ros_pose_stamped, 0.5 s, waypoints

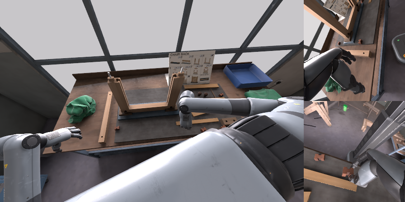R 264 -349 95, 13 -27 -95, -84 48 -25, 6, tips 16 31 123, 25 62 124, 6 45 64, -14 42 57. L 407 316 176, 3 22 -97, -48 86 18, 80, tips 17 1 123, 28 -94 125, 6 -95 125, -17 -95 121. Base. Head -24 55. Camera 116 -30 742, 52 -23 -82, -41 -91 0
right_pose: {position: {x: 0.2643, y: -0.3492, z: 0.0949}, orientation: {x: 0.487, y: -0.860, z: 0.152, w: 0.008}}
right_gripper: {position: 0.0063}
right_thumb: {thumb_x: 0.0164, thumb_y: 0.0306, thumb_z: 0.1230}
right_index: {index_x: 0.0249, index_y: 0.0622, index_z: 0.1245}
right_middle: {middle_x: 0.0056, middle_y: 0.0446, middle_z: 0.0637}
right_ring: {ring_x: -0.0135, ring_y: 0.0425, ring_z: 0.0568}
left_pose: {position: {x: 0.4067, y: 0.3165, z: 0.1757}, orientation: {x: -0.242, y: 0.963, z: 0.105, w: 0.044}}
left_gripper: {position: 0.0796}
left_thumb: {thumb_x: 0.0169, thumb_y: 0.0014, thumb_z: 0.1235}
left_index: {index_x: 0.0279, index_y: -0.0944, index_z: 0.1251}
left_middle: {middle_x: 0.0056, middle_y: -0.0950, middle_z: 0.1246}
left_ring: {ring_x: -0.0169, ring_y: -0.0950, ring_z: 0.1212}
base: {forward: 0.0000, left: 0.0000, turn_left: 0.000}
head: {pan: -0.418, tilt: 0.960}

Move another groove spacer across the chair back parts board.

right_pose: {position: {x: 0.2569, y: -0.2554, z: 0.0703}, orientation: {x: 0.476, y: -0.867, z: 0.102, w: 0.106}}
right_gripper: {position: 0.0000}
right_thumb: {thumb_x: 0.0203, thumb_y: 0.0483, thumb_z: 0.1171}
right_index: {index_x: 0.0231, index_y: 0.0447, index_z: 0.1178}
right_middle: {middle_x: 0.0056, middle_y: 0.0446, middle_z: 0.0636}
right_ring: {ring_x: -0.0133, ring_y: 0.0417, ring_z: 0.0573}
left_pose: {position: {x: 0.4070, y: 0.3167, z: 0.1757}, orientation: {x: -0.242, y: 0.963, z: 0.105, w: 0.044}}
left_gripper: {position: 0.0801}
left_thumb: {thumb_x: 0.0170, thumb_y: 0.0014, thumb_z: 0.1234}
left_index: {index_x: 0.0280, index_y: -0.0944, index_z: 0.1250}
left_middle: {middle_x: 0.0056, middle_y: -0.0949, middle_z: 0.1245}
left_ring: {ring_x: -0.0169, ring_y: -0.0952, ring_z: 0.1212}
base: {forward: 0.0001, left: -0.0001, turn_left: 0.000}
